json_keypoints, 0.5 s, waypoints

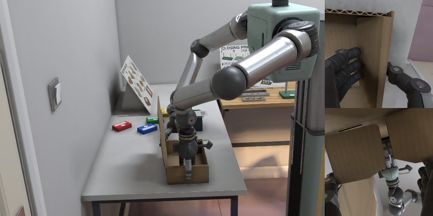R 459 -57 881, 7 97 -23, -98 12 19, 126, tips 0 -77 145, 23 75 147, 0 73 147, -23 74 146. L 458 172 840, 0 1 -100, 12 99 1, 33, tips 0 14 145, 23 -37 147, 0 -37 147, -23 -37 146. Base. Camera 657 1471 1598, -8 -94 -34, -99 11 -6
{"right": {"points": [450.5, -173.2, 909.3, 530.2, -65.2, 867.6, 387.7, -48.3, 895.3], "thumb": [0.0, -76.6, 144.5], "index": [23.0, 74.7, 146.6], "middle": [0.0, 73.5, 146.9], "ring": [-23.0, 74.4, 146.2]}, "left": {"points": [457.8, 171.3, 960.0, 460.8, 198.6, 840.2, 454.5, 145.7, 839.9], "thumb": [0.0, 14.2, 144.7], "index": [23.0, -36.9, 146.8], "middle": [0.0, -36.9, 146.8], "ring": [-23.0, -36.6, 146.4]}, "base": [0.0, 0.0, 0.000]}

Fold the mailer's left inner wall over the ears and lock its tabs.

{"right": {"points": [446.9, -173.7, 901.5, 527.9, -66.0, 862.1, 385.1, -48.8, 884.5], "thumb": [0.0, -74.3, 145.6], "index": [23.0, 69.0, 148.4], "middle": [0.0, 74.5, 147.0], "ring": [-23.0, 74.3, 146.3]}, "left": {"points": [458.1, 171.5, 959.7, 459.2, 182.3, 839.8, 456.8, 162.4, 839.7], "thumb": [0.0, -12.3, 130.9], "index": [23.0, -19.1, 143.8], "middle": [0.0, -17.5, 143.8], "ring": [-23.0, -17.5, 143.7]}}
